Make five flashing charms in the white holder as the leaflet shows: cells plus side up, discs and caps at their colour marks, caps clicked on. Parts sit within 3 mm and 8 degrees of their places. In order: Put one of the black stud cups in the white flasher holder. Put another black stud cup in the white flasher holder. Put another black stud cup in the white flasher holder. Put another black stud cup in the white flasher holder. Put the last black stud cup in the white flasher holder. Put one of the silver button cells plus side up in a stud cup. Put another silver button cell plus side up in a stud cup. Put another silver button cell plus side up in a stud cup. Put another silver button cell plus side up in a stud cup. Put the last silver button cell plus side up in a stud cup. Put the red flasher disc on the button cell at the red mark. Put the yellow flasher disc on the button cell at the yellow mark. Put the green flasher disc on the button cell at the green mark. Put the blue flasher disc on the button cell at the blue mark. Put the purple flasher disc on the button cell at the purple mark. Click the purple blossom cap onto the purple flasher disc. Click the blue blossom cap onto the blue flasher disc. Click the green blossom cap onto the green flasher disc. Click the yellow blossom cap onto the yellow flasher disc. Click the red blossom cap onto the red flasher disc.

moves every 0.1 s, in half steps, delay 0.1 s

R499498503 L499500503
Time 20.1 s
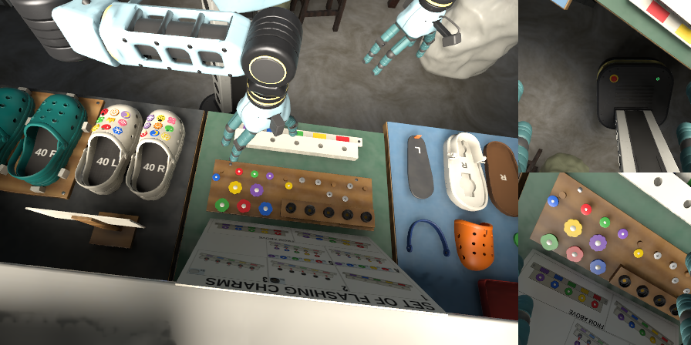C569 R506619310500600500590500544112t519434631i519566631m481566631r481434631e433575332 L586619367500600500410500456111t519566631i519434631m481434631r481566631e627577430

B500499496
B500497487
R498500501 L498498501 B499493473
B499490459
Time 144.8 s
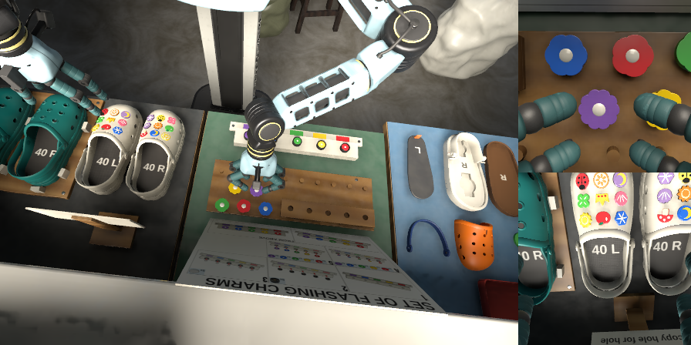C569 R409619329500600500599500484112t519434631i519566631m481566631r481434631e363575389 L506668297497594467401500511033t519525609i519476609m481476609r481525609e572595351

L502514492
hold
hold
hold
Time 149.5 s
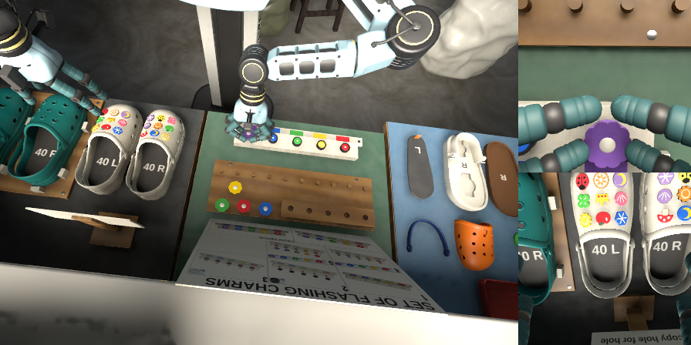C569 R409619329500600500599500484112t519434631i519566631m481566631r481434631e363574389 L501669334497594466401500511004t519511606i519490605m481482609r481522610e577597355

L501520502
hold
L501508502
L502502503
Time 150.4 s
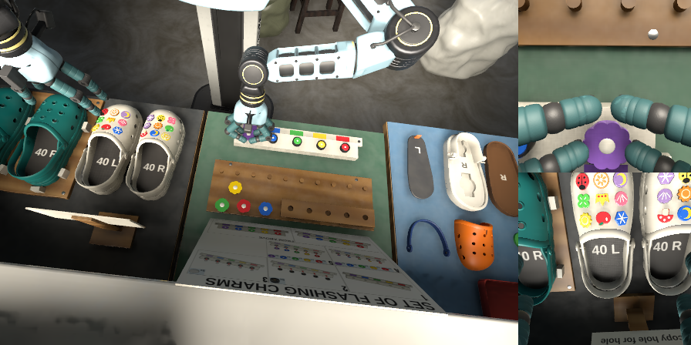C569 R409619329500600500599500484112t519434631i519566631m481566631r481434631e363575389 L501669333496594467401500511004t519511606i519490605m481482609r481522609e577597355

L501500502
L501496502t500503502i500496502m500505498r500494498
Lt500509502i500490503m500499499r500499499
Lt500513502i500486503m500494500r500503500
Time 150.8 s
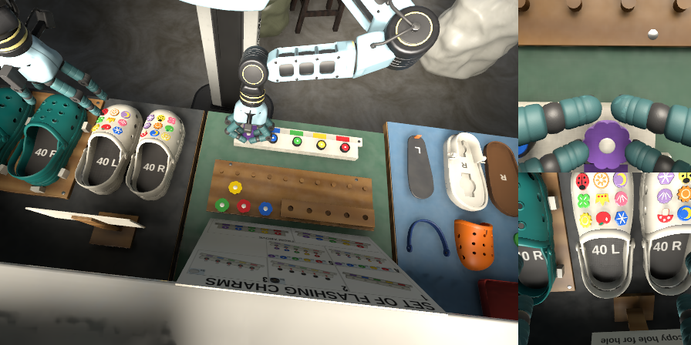C569 R409619329500600500599500484112t519434631i519566631m481566631r481434631e363574389 L501669333496594467401500511004t519511606i519490605m481482609r481522609e577597355

Li500488502m500493500
Lt500505501
Li500497501
L501498502
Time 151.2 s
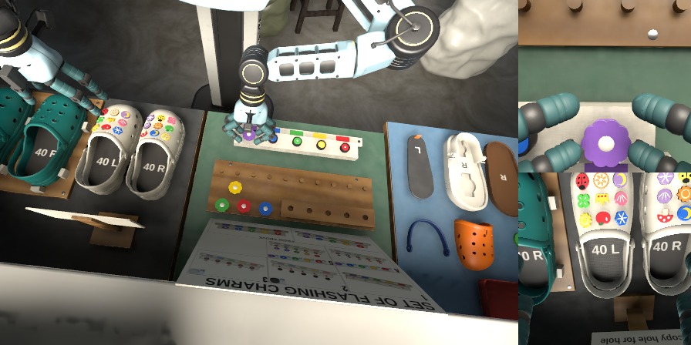C569 R409619329500600500599500484112t519434631i519566631m481566631r481434631e363574389 L501669334496594466401500511031t519524609i519477609m481476609r481524609e577597355

L500488500
L502478492
L509480460500498500500
L518488424500496500500
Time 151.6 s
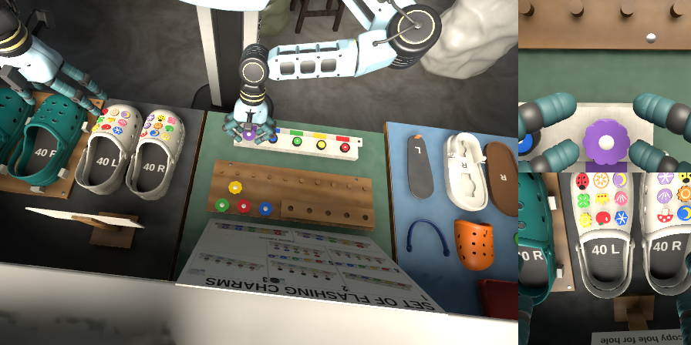C569 R409619329500600500599500484112t519434631i519566631m481566631r481434631e363574389 L501667333496594466401500511032t519524609i519476609m481475609r481524609e577596355

L524496397500496500500
L526498387500494500500e493486492
L527498386
L527498386498494501500
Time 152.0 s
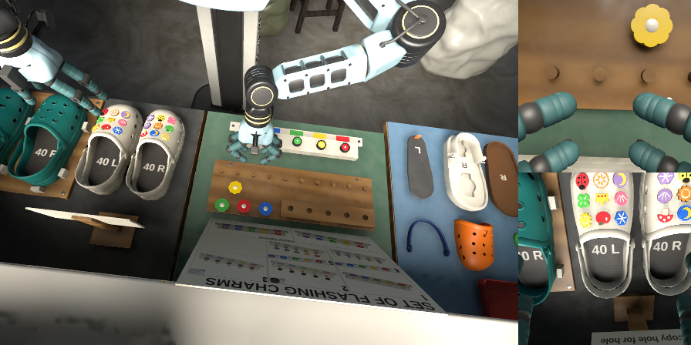C569 R409619329500600500599500484112t519434631i519566631m481566631r481434631e363575389 L505666316498594467400500508032t519524609i519476609m481475609r481524609e577595355

L527498386
L527498386498494501500
L526502387
L526508391497494499500
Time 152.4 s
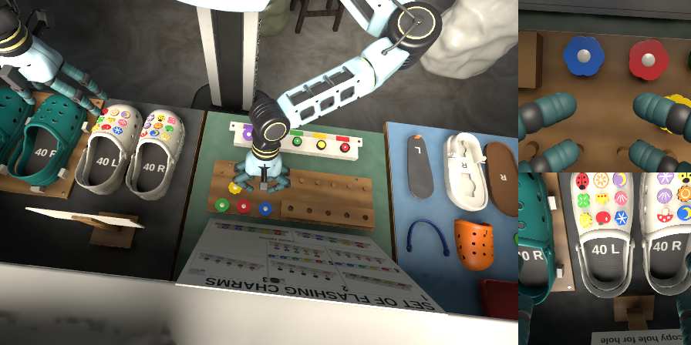C569 R409619329500600500599500484112t519434631i519566631m481566631r481434631e363575389 L510666296498594467400500505032t519524609i519476609m481475609r481524609e574594353

L520522416
L514530445497496499500
L506526475
hold
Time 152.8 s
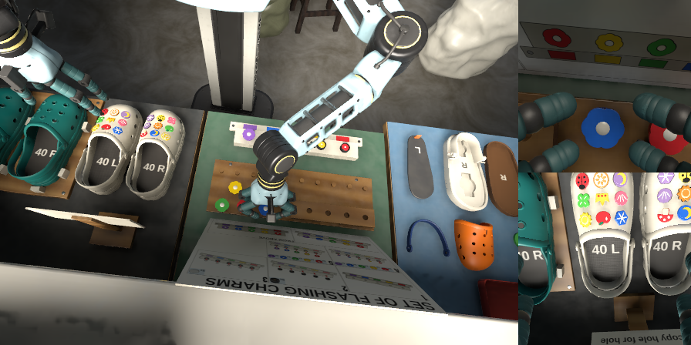C569 R409619329500600500599500484112t519434631i519566631m481566631r481434631e363575389 L513670282500594467400500503032t519524609i519476609m481475609r481524609e569596349

L500504500
hold
hold
L501506502
L501514502
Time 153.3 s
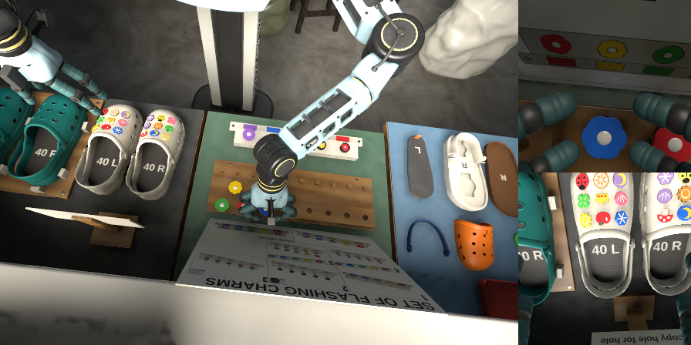C569 R409619329500600500599500484112t519434631i519566631m481566631r481434631e363575389 L513671281500594466400501503032t519524609i519476609m481475609r481524609e568597349

L501518502
L501518502
L501512502
hold
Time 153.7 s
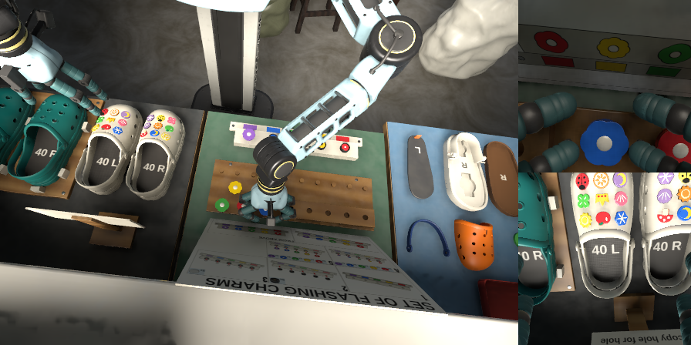C569 R409619329500600500599500484112t519434631i519566631m481566631r481434631e363575389 L513674281500594466400501502032t519524609i519476609m481475609r481524609e567598349

hold
hold
L501500502t500494500i500506500m500506500r500494500
Lt500496500i500503500m500503500r500497500
L500502500t500498498i500504498m500505498r500495498
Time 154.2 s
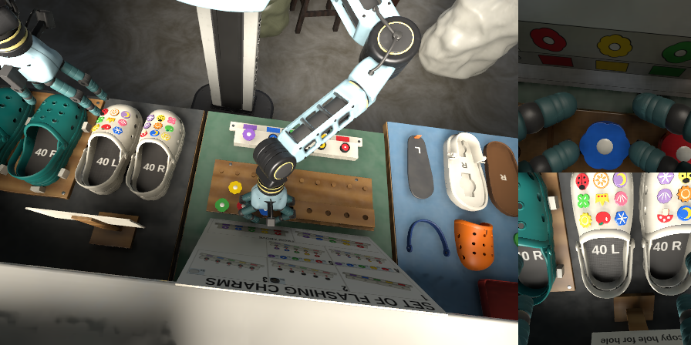C569 R409619329500600500599500484112t519434631i519566631m481566631r481434631e363575389 L513675281500594466400501503030t519523609i519477609m481476609r481523609e567598349

L498500501t500495500i500505500m500505500r500500501
Lr500500501
Li500504501m500502501r500501501
Lt500496500i500505500m500498500
